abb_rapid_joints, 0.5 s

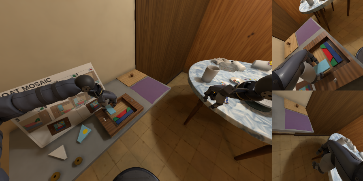R joints 107 94 -93 134 75 -73 42, 417 -359 173, 0 0 -100, 100 0 0, 15, tips 15 26 124, 15 68 125, 7 44 74, -10 40 66, -21 39 59. L joints 80 54 -81 119 77 -70 18, 463 152 77, -14 15 -98, -67 72 21, 21, tips 15 -21 124, 15 -68 126, 7 -45 62, -10 -42 56, -22 -41 51. Torso joints 606. Base. Camera 134 -2 524, 73 0 -68, -1 -100 0
T_ROB_R: MoveAbsJ [107.4,93.7,-92.9,133.6,74.8,-73.0,41.8], vmax, fine, tool0;
T_ROB_R: g_MoveTo 15.1;
T_ROB_R: Set_thumb [15.3,25.8,123.8];
T_ROB_R: Set_index [15.4,68.3,125.2];
T_ROB_R: Set_middle [6.5,43.5,74.3];
T_ROB_R: Set_ring [-9.8,40.1,66.2];
T_ROB_R: Set_little [-21.0,38.6,59.3];
T_ROB_L: MoveAbsJ [79.6,53.7,-80.7,118.6,77.5,-69.7,18.4], vmax, fine, tool0;
T_ROB_L: g_MoveTo 20.7;
T_ROB_L: Set_thumb [15.1,-20.7,124.3];
T_ROB_L: Set_index [14.7,-68.1,125.6];
T_ROB_L: Set_middle [6.8,-44.7,62.5];
T_ROB_L: Set_ring [-10.0,-42.0,56.2];
T_ROB_L: Set_little [-21.8,-41.1,50.8];
Set_torso [606.5];
Set_base [0.0,0.0,0.0];

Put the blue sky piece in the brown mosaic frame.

T_ROB_R: MoveAbsJ [107.5,93.7,-92.8,133.6,74.9,-73.1,41.8], vmax, fine, tool0;
T_ROB_R: Set_thumb [15.4,25.6,123.8];
T_ROB_R: Set_index [15.3,67.3,125.1];
T_ROB_R: Set_middle [6.5,43.7,74.4];
T_ROB_R: Set_ring [-9.9,40.0,65.6];
T_ROB_R: Set_little [-20.8,38.9,58.5];
T_ROB_L: MoveAbsJ [77.5,52.9,-83.9,117.5,73.3,-66.1,19.3], vmax, fine, tool0;
T_ROB_L: g_MoveTo 5.5;
T_ROB_L: Set_thumb [15.9,-33.9,122.5];
T_ROB_L: Set_index [16.8,-56.5,122.8];
T_ROB_L: Set_middle [6.8,-44.5,62.7];
T_ROB_L: Set_ring [-10.2,-42.2,56.0];
T_ROB_L: Set_little [-21.4,-41.2,50.7];
